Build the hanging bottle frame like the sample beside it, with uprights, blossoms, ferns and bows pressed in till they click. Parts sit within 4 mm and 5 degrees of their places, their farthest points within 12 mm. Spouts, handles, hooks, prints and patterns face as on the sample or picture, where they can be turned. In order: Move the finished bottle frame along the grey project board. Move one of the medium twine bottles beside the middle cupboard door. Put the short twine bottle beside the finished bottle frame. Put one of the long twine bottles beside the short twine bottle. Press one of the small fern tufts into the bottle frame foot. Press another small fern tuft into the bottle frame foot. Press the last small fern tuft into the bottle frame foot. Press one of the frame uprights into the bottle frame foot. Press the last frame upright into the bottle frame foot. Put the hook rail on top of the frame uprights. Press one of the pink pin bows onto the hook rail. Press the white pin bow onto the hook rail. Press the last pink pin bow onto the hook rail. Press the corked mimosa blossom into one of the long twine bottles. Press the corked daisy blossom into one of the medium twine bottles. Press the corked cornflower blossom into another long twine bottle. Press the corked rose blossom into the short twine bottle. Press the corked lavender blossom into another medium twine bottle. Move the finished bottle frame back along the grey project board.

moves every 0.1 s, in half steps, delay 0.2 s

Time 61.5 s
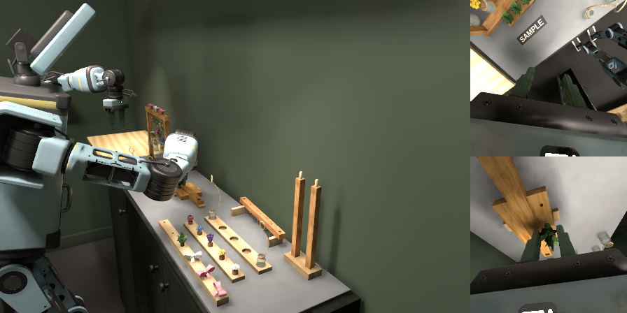C518 R448637575483594530413500451029e452593483 L373594633499600498465498406050e298549650

hold
R500506500
R500514500
R500518500
R500516500
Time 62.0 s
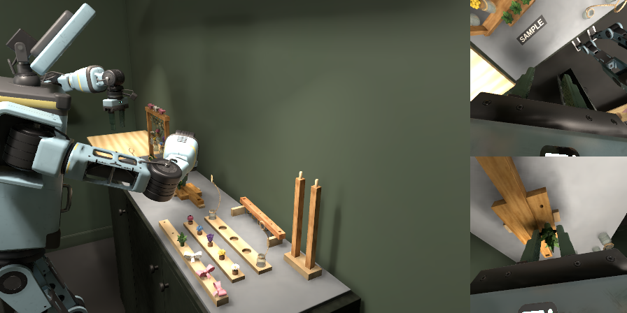C518 R448638575483594530413500451029e451593483 L373594633499600498465498406050e298549650

R500520500
R500524500
R500524500
hold
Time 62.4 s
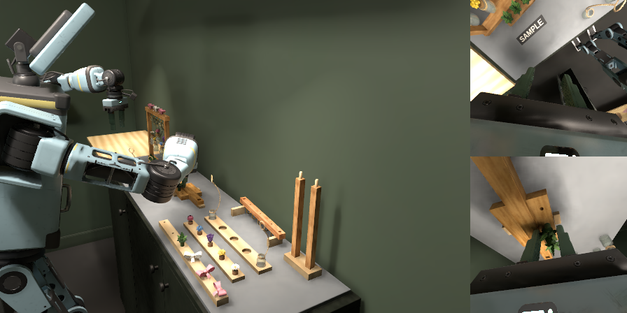C518 R448639575483594531413500451029e451594483 L373594633499600498465498406050e298549650

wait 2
R500512500
R500504500500500500513
R498502499
hold
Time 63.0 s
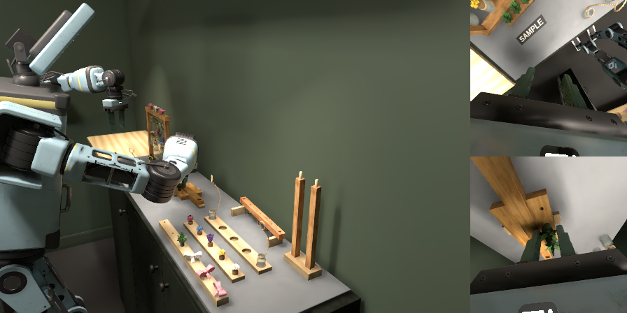C518 R448639575483594531413500451029e451594482 L373594633499600498465498406050e298549650

hold
hold
hold
hold
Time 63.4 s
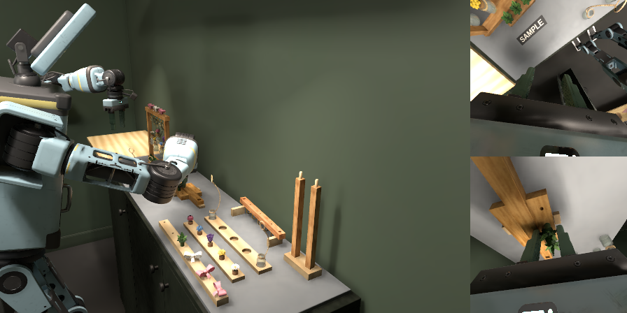C518 R448639575483593531413500451031e451594482 L373594633499600498465498406050e298549650

hold
R502496501
R504484495
R506468487500500500504e512480488
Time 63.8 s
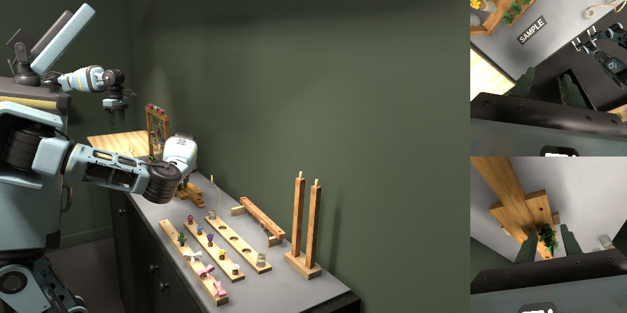C518 R448639575483593531413500451042e451594482 L373594633499600498465498406050e298549650

R512452475e518472478
R515444461
R518452431
R520470401
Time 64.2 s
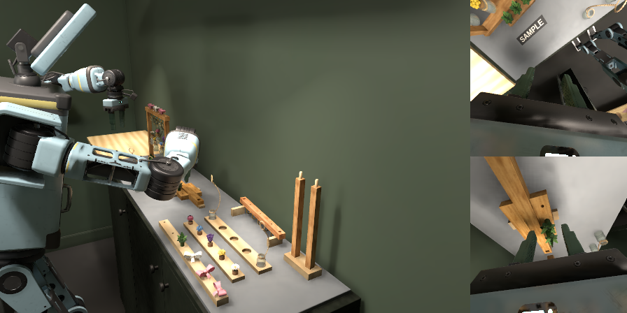C518 R450629570483593531413501451046e454589477 L373594633499600498465498406050e298549650

R522480382
R523482376
R522484373498500499500e495482379
R522486373e487476378
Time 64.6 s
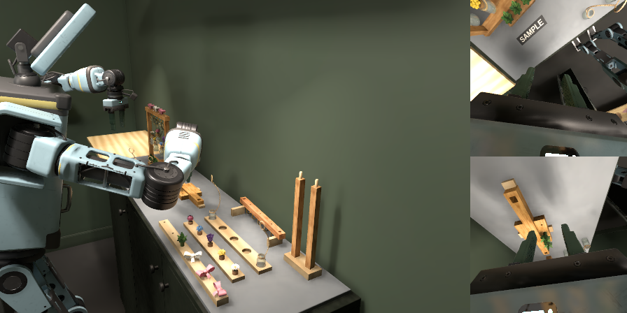C518 R455623545483593531413500451046e457588454 L373594633499600498465498406050e298549650

R523492371
R523502371
R523506371
R523512371497498501500
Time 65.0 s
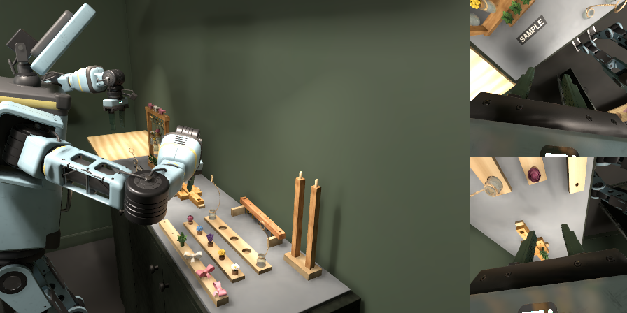C518 R459621517483594531413500451046e451583427 L373594633499600498465498406050e298549650

R522518373
R521520376498500499500
R521518385
R518516400
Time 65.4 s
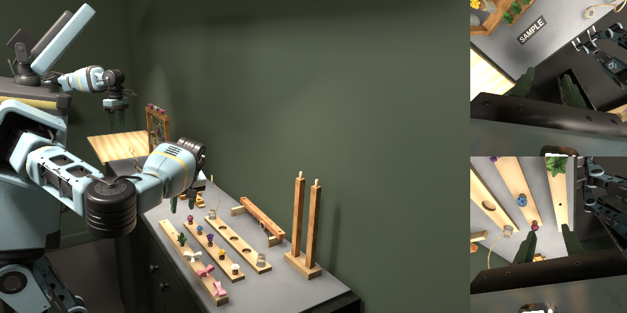C518 R463625489483594530413500451046e439576405 L373594633499600498465498406050e298549650

R514512427
R510508453
R505504476
hold
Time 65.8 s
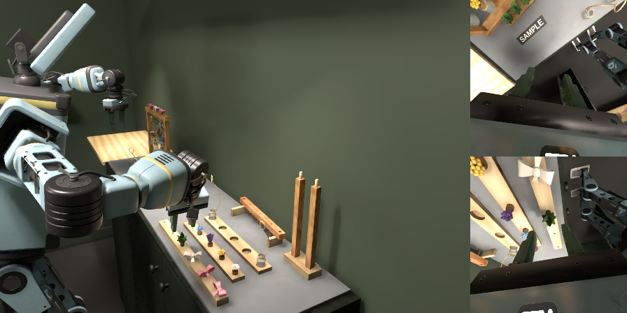C518 R466627473483594530413500451046e430569395 L373594633499600498465498406050e298549650

hold
hold
hold
R496516507500498500500
R494530513
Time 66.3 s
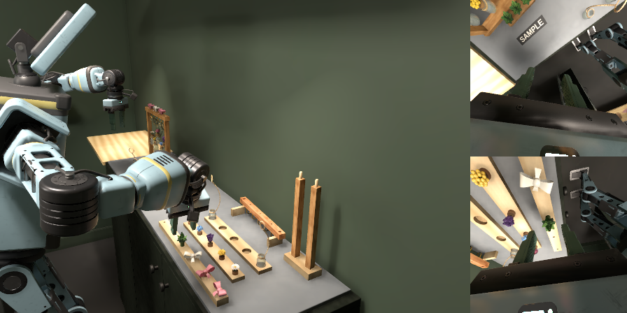C518 R466627472483594530413500451046e430569395 L373594633499600498465498406050e298549650

R491538513
R491538513498500499500
R492538512
R495530511
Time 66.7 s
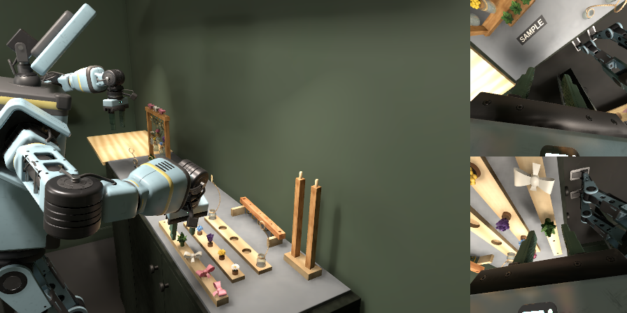C518 R465635474483594529413500450046e431572397 L373594633499600498465498406050e298549650

R497516505
hold
R500500500
R500500500500500500460
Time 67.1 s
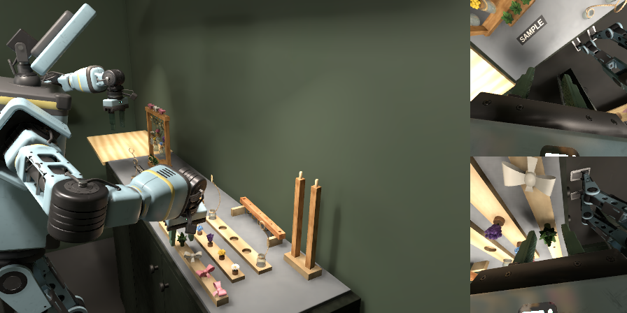C518 R464639476483594529413500450046e432574397 L373594633499600498465498406050e298549650

R500500500500500500460
R500500500500500500460
hold
hold
hold
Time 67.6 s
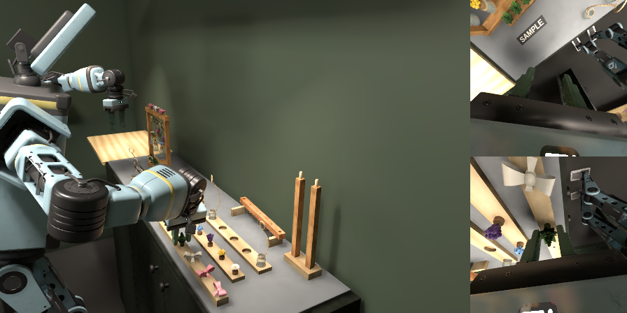C518 R464639476483594529413500450029e432574397 L373594633499600498465498406050e298549650

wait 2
R500488500
R502474501
R501464498
R499460502
R497460521
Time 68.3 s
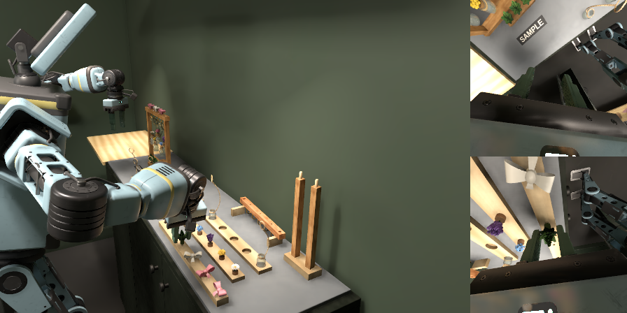C518 R464635476483594529413500450029e432572397 L373594633499600498465498406050e298549650

R495462547e524506523
R490470580
R486476607
R483482621
